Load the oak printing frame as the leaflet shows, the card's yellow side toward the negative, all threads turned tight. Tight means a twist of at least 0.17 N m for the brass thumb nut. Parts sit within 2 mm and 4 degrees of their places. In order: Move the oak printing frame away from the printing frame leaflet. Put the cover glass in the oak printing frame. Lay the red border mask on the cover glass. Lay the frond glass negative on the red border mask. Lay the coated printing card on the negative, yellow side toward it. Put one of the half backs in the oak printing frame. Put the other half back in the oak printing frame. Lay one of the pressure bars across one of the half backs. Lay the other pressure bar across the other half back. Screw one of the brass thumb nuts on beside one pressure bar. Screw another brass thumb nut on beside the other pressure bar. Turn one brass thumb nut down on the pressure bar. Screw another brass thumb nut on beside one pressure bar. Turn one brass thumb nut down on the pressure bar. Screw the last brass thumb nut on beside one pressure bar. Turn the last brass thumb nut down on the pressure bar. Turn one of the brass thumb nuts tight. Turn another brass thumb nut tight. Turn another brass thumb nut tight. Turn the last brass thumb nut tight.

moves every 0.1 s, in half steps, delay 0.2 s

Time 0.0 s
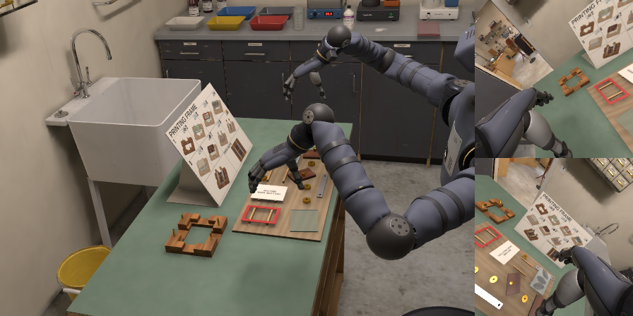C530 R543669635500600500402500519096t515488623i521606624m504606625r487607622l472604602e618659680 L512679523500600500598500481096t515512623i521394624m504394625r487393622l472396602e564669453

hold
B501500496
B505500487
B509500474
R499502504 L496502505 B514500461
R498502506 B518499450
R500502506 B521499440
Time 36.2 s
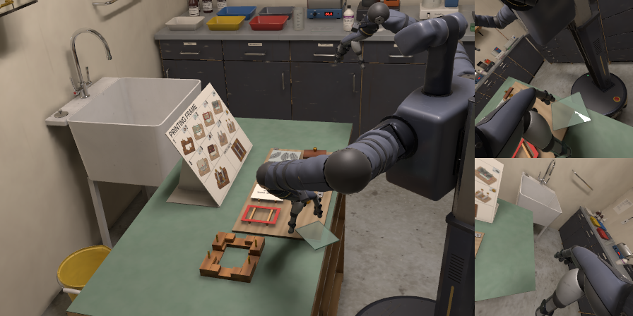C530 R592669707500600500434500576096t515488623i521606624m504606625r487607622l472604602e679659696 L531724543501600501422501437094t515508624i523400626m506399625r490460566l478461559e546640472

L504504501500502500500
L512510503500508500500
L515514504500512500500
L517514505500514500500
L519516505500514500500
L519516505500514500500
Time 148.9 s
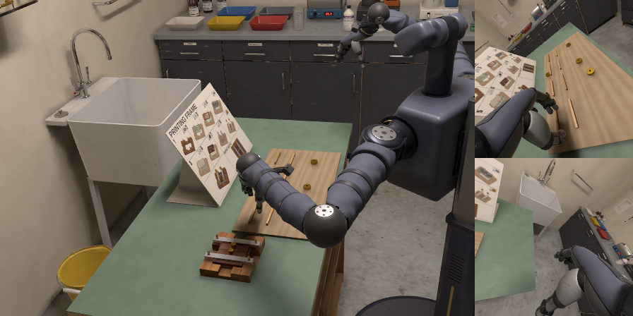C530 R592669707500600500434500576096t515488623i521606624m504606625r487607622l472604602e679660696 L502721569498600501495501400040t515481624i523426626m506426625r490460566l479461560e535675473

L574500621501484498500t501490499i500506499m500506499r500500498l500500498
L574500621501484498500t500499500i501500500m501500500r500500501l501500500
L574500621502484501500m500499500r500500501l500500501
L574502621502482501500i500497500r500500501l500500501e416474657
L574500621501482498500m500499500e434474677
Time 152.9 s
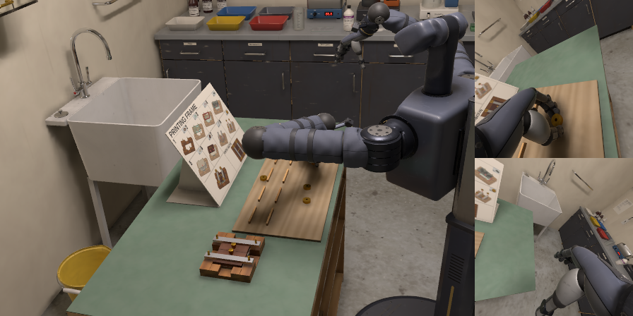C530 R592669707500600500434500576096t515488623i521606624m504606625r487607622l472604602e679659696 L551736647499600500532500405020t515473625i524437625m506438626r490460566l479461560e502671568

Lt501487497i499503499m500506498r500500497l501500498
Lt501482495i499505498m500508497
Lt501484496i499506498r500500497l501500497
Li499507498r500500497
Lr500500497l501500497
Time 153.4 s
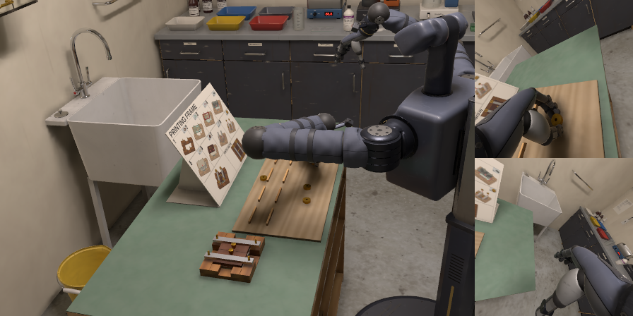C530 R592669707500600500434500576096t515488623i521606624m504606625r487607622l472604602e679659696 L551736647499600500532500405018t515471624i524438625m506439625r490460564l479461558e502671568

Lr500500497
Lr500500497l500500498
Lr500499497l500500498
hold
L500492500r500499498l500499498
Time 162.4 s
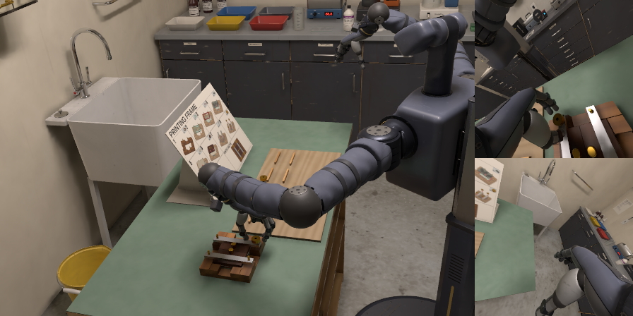C530 R592669707500600500434500576096t515488623i521606624m504606625r487607622l472604602e679660696 L495725533500600500400500504036t515479624i523428625m506428625r490458564l478460558e522668482

L508494619500438500500r500501501
L511498632500430500500l501500500
L514500637502428501500
L514500637504428501500
L512500636504428501500
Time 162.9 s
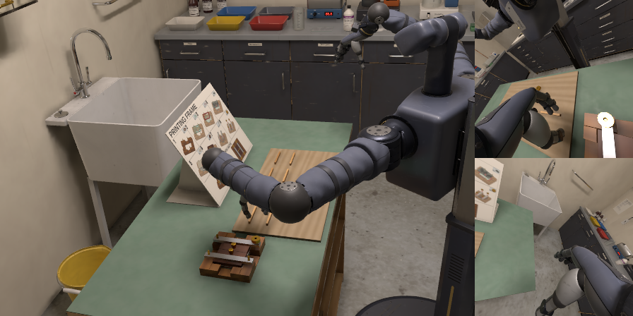C530 R592669707500600500434500576096t515488623i521606624m504606625r487607622l472604602e679660696 L497722559500600499409499459036t515479624i523428625m506428625r490460566l478461559e516668489

L512500636502428501500
Re498500499 L511500638502428501500e466498555
L512500636504430501500e461496564
L513498630504432501500e462494575
L513502618504438501500e467494580
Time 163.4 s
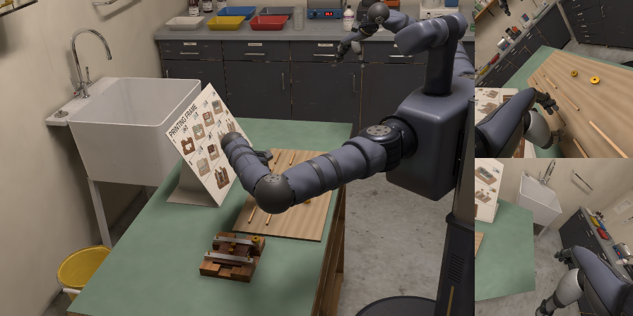C530 R592669707500600500435500576096t515488623i521606624m504606625r487607622l472604602e679660696 L501722596500600498454499411036t515479624i523428625m506428625r490460566l479461559e508669501

L510508598503450503500
L506516568501464502500
L502526538502480501500
L500528515502490501500
L499520502
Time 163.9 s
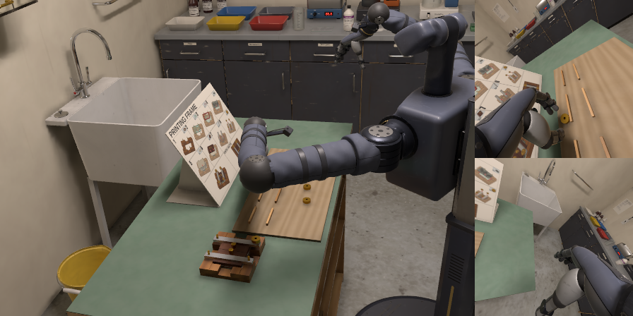C530 R592669707500600500434500576096t515488623i521606624m504606625r487607622l472604602e679660696 L504724624500600499503499400036t515479624i523428625m506428625r490460566l479461559e500668521

L501510498
hold
hold
hold
hold
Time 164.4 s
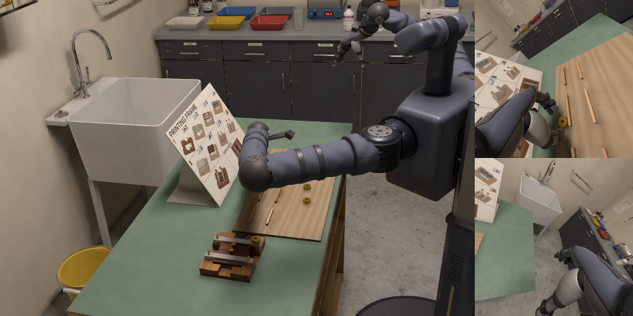C530 R592669707500600500434500576096t515488623i521606624m504606625r487607622l472604602e679660696 L504728626500600500507500400036t515479624i523428625m506428625r490460566l479461559e499669523

hold
L499514502
L501528502
L502530501
L500524500
L500518500
L502514501
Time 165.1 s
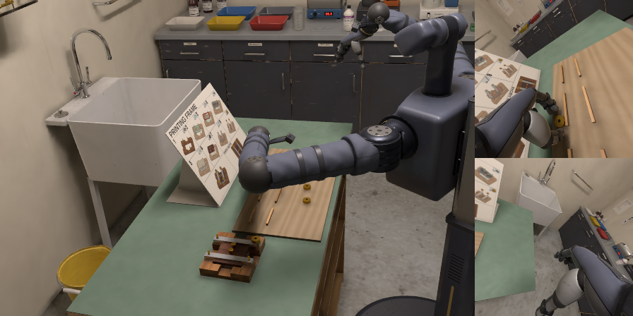C530 R592669707500600500434500576096t515488623i521606624m504606625r487607622l472604602e679660696 L504733626500600500507500400036t515479624i523428625m506428625r490460566l479461559e499671523

L500508500
hold
hold
hold
hold
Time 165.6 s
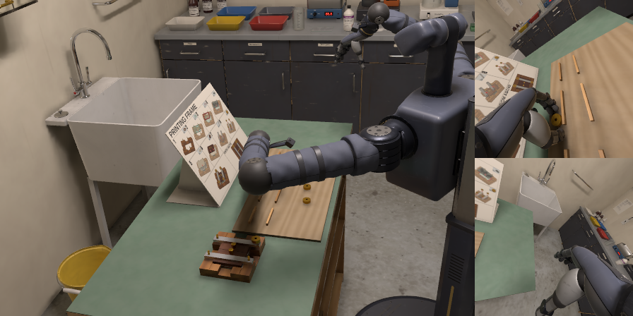C530 R592669707500600500434500576096t515488623i521606624m504606625r487607622l472604602e679660696 L504736626500600500507500400036t515479624i523428625m506428625r490460566l479461559e499672524

Lt500495500i500504500m500505500
hold
Lt500495500i500504500m500505500
Lt500496500i500504500m500505500
Lt500496500i500504500m500505500
Lt500496500i500504500m500505500
Lt500501500i500504500m501500500
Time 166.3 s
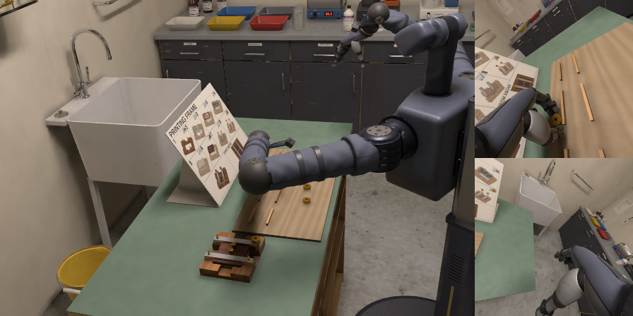C530 R592669707500600500434500576096t515488623i521606624m504606625r487607622l472604602e679660696 L504736626500600500507500400024t515473624i523433625m506435625r490460566l479461559e499672524

Lt500499500i500501500m500501500
Lt500493498i500502499m500503498r500500499
Lt501487497i499503499m500506498r500500497l500500497
Lt501489497m500505498
Li499505499r500500497
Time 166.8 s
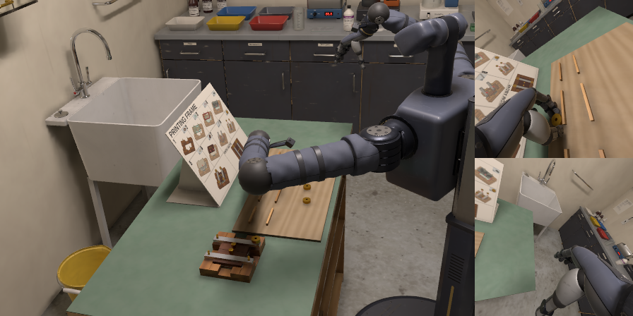C530 R592669707500600500434500576096t515488623i521606624m504606625r487607622l472604602e679660696 L504736626500600500507500400020t515472625i524436625m506437625r490460565l479461559e499672524

Lr500500497l501499498
Lm500505498l501499498
Lt501490497r500500497l501499498
L502490501i499506498l500500498
L502474501t501489497m500506498r500499497l500500498
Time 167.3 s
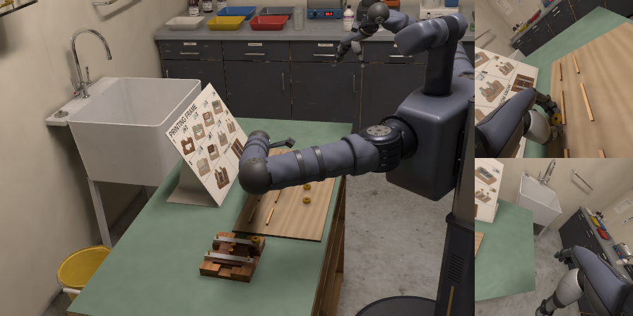C530 R592669707500600500434500576096t515488623i521606624m504606625r487607622l472604602e679660696 L504736626500600500507500400018t515470624i523436626m506438625r490460561l479460555e499672524

L501458498l500500498
L501452496l500499498
L500454485t501488497r499499499
L497460466500498500500
L491472435500496500500i499506498r500499499l500499499
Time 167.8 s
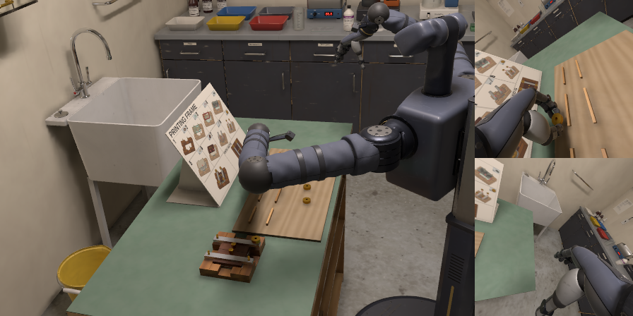C530 R592669707500600500434500576096t515488623i521606624m504606625r487607622l472604602e679660696 L504728626500600500507500400018t515470624i523436625m507438625r490459557l479459552e499670522

L488486401500492500500r500499499
L487496378500488500500t501487496i499507498m499506497
L485500367498482499500
L484500365498474499500r500499500
Re502500501 L484500365500464500500e601506385
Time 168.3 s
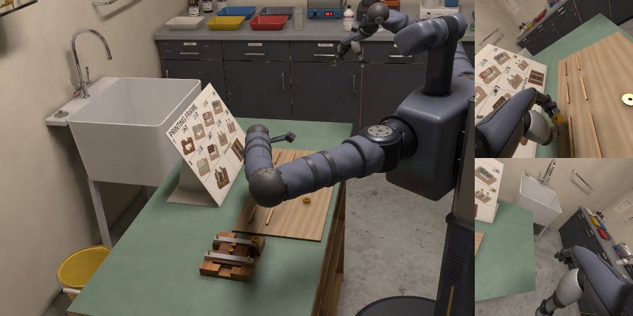C530 R592669707500600500434500576096t515488623i521606624m504606625r487607622l472604602e679660696 L502722606499600501513501401018t515470624i523436625m506438625r490457556l478458551e508668501

L485500363500452500500e612508398
L486500363499442498500e618508413
L486502365499430498500e620508428
L485500369500420500500e618508444
L485500375498412499500e601506460
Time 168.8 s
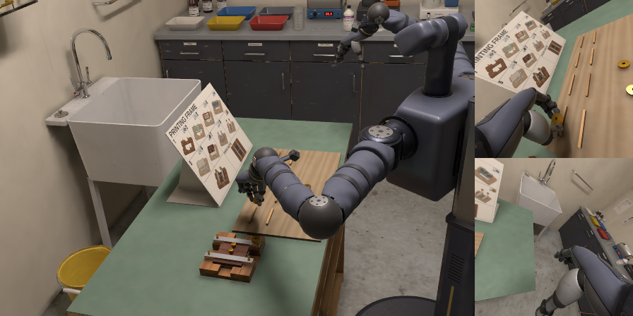C530 R592669707500600500434500576096t515488623i521606624m504606625r487607622l472604602e679660696 L497722568500600500549501413017t515470624i523436625m506439625r490457556l478458551e536670472

L486500386498408499500e578510474
L487500399498408499500e552510484
L487500407498408499500e527506491
L487500413498408499500e504508499
L487500420498412499500e492504500
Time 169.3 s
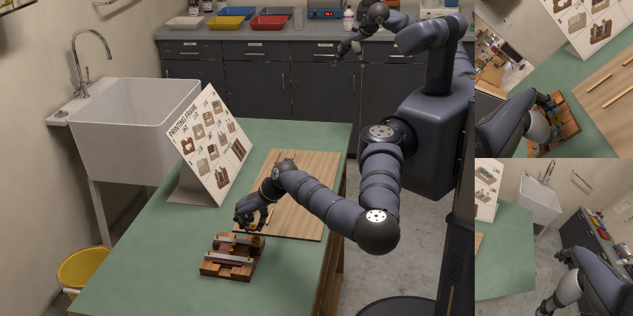C530 R592669707500600500434500576096t515488623i521606624m504606625r487607622l472604602e679660696 L494722536500600501597500476017t515470624i523436625m506439625r490457556l478458551e561672461

L490500433498426499500e485504502
L493502452498446499500
L494502471498466501500
L496504486498482501500
L497504495
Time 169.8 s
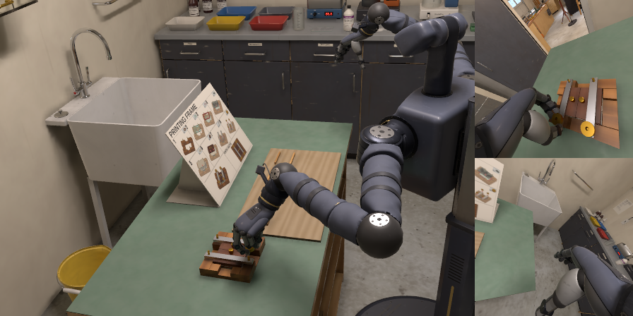C530 R592669707500600500434500576096t515488623i521606624m504606625r487607622l472604602e679660696 L491723517500600501589500546017t515470624i523436625m506439625r490457556l478458551e561674461

Lt500487497i499508498m500505499
L500500500
hold
hold
hold
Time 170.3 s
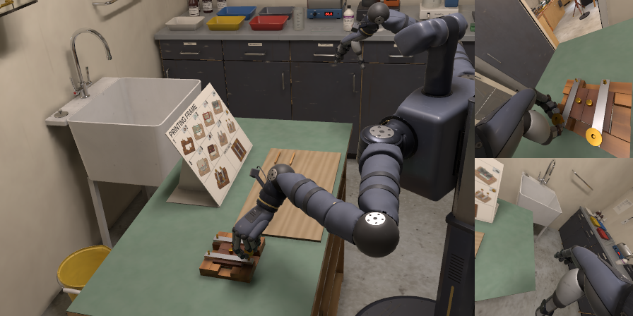C530 R592669707500600500434500576096t515488623i521606624m504606625r487607622l472604602e679660696 L490723515499600500585501553018t514470624i523436625m506438625r490457556l478458551e560674462

L499506502
L497512503
L497512503
L499510502500498500500
L500510500
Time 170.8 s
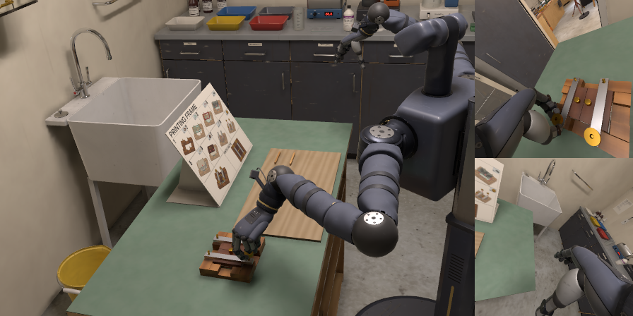C530 R592669707500600500434500576096t515488623i521606624m504606625r487607622l472604602e679660696 L490725515500600500585501552018t514470624i523436625m506438626r490457556l478458551e559674462

L500510500
hold
hold
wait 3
L499502502501546498500e549500489
L499502502501590498500t503487496m500506497
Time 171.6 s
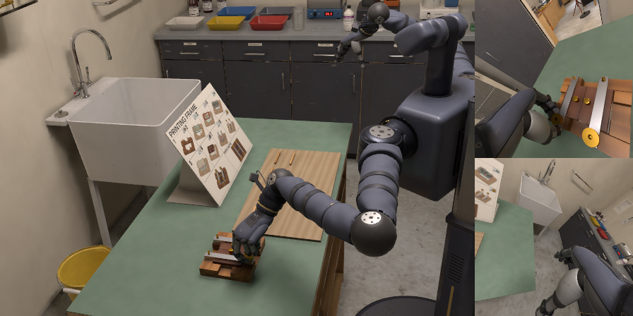C530 R592669707500600500434500576096t515488623i521606624m504606625r487607622l472604602e679660696 L490727515500600500585501553018t514470624i523436625m506438626r490457556l478458551e558673462

L502500499500602500500
L502502499502600501500e562436494
L502502501502586501500e529408502
L502500501501568502500e501396511
L500500500501558502500e486412515
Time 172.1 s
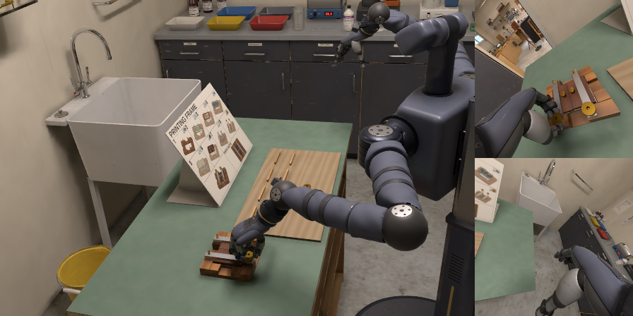C530 R593669707500600500435500576096t515488623i521606624m504606625r487607622l472604602e679660696 L490727515501600500599499486017t516469624i523436625m506438625r490457556l478458551e574666459

L499500498500556500500
L499500498500558500500
L499502498500564500500t499488496i499509497
L501500498500568500500
L501500498500580500500
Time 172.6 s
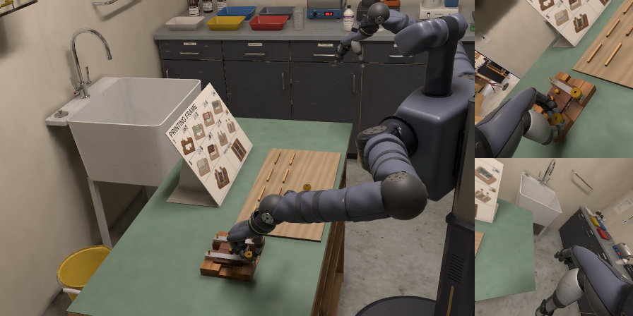C530 R592669707500600500435500576096t515488623i521606624m504606625r487607622l472604602e679660696 L490727515500600500575500434017t516469624i523436625m506439625r490457556l478458551e572652461

L501502498500596500500
L500500500500608500500
L500500500500610500500
L500500500498610499500
L501500498498608499500
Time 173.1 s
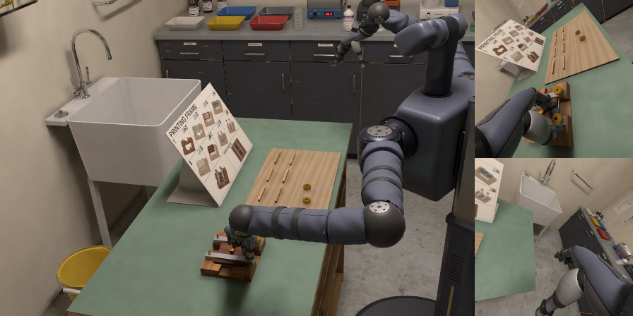C530 R592669707500600500434500576096t515488623i521606624m504606625r487607622l472604602e679660696 L490727515500600500505500400017t515469624i524436625m506438625r490457556l478458551e559668461

L501500498498608499500
L501500498498610499500
L500500500498610499500e433500539
L500500500500608500500
L500500500500580500500m500505499
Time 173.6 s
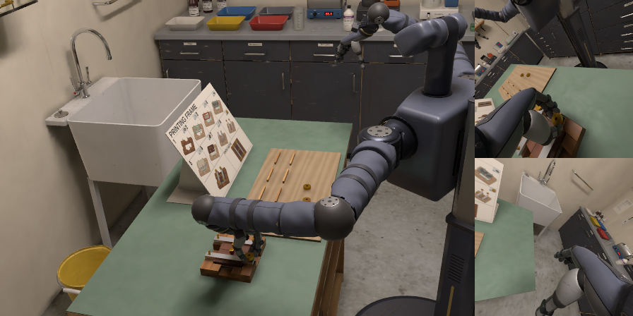C530 R592669707500600500434500576096t515488623i521606624m504606625r487607622l472604602e679660696 L490727515500600500417500444017t515470624i524436625m506438625r490457556l478458551e536668471

L500500500498536499500
hold
hold
Lt501488497
L500502500t500494499i499504499m500502499
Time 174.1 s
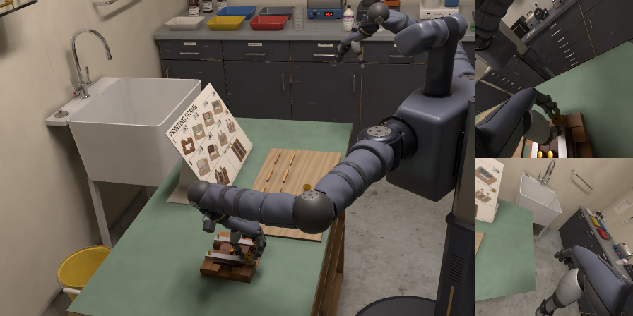C530 R592669707500600500434500576096t515488623i521606624m504606625r487607622l472604602e678660696 L490727515500600500400500497017t515470624i524436625m506438625r490457556l478458551e528668477

L500502500500498500500t500501500i500499500m500499500
L500502500500496500500t500501500i500498500m500498500
L500502500500486500500t500502500i500497500m500497500
L501500498500452500500t500503500i500496500m500496500
Re500498500 L501496498499414502500t500506500i500495500m500493500r500502502l500501502e542506470
L502496499501396502500t500504500i500497500r500502504l500501503
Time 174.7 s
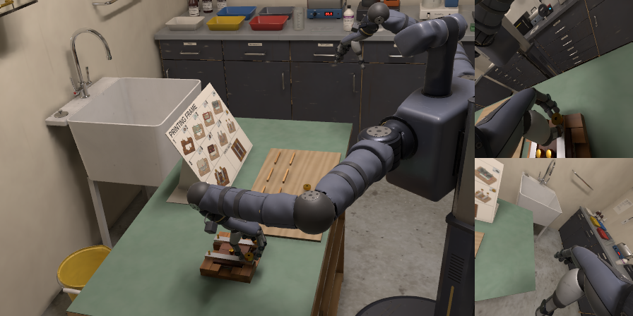C530 R592669707500600500434500576096t515488623i521606624m504606625r487607622l472604602e678660696 L490728515500600500401500488023t515472624i524434625m506436625r490457556l478458551e529668477

L502498499502392501500r500502507l501502506
L500498500502392501500l500501504
L499498502502392501500r500500502e586506462
L502500501502392501500r500500502l500500502
L502500501502390501500r500500502
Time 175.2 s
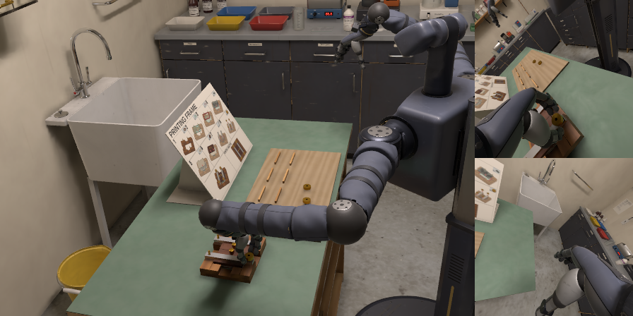C530 R592669707500600500434500576096t515488623i521606624m504606625r487607622l472604602e679660696 L490727515500600499453499411032t515477624i524430625m506429625r490459563l478460556e544668467

L502498499502390501500
L502498501501394502500r500500502l501500501
L499498502501410502500e560450494
L499498502499424502500
L500500500499432502500l500501501
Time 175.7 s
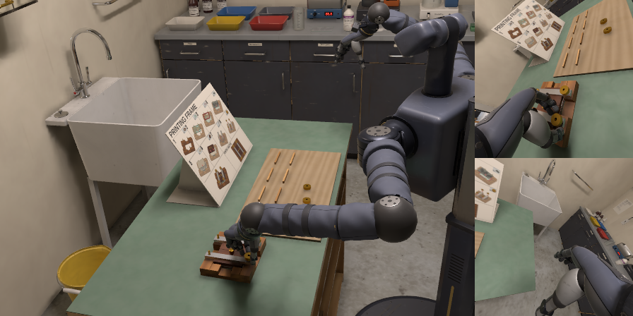C530 R592669707500600500434500576096t515488623i521606624m504606625r487607622l472604602e679660696 L490727515501600500549499413032t515477624i524430625m506429625r490459566l479460558e567663460

L502500501501438502500e501422517
L501498502502444501500e499452512
L503500503502448499500e501492502
L502500501500448500500
L500500500500436500500
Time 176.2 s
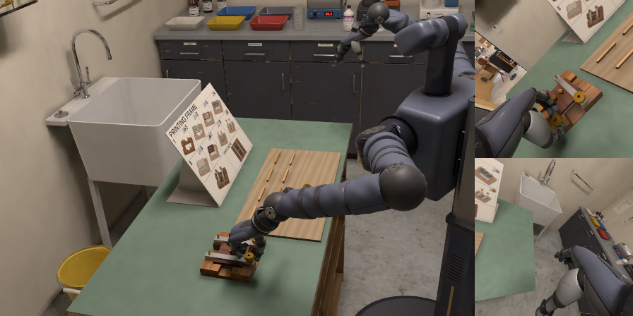C530 R592669707500600500434500576096t515488623i521606624m504606625r487607622l472604602e679660696 L490727515500600500589500455032t515477624i524430625m506429625r490459566l479461559e571646462

L498500499500422500500e482562491
L496500501500412500500
L498502501500402500500
L498504499498408501500e413536513
L498502499498446501500
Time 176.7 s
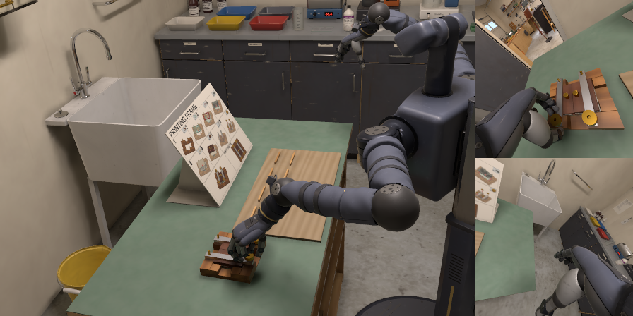C530 R592669707500600500434500576096t515488623i521606624m504606625r487607622l472604602e679660696 L490727515500600501598500522032t515477624i524430625m506429625r490459566l479461559e568657461

L500500500498482499500
hold
hold
hold
hold
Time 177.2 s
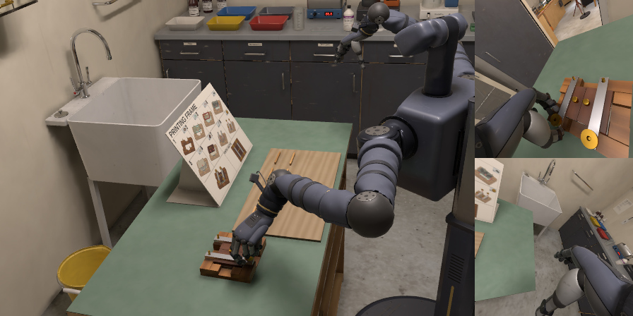C530 R592669707500600500434500576096t515488623i521606624m504606625r487607622l472604602e679660696 L490727515499600500585501553032t515477624i524430625m506429625r490459566l479461559e556661463

hold
hold
Lt500499500i500501500m500502500
Lt500495500i500504500m500505500
hold
